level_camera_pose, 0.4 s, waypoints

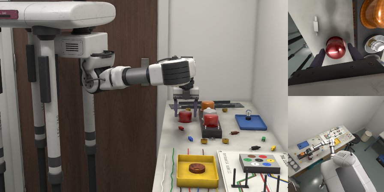R 183 497 1688, 0 100 -1, 100 0 -9, 72. Base. Camera 1389, 0 24 97, 100 0 0
R546624672500600499600500491072 B500500500

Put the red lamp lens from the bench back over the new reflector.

R546626672500600499600500491072
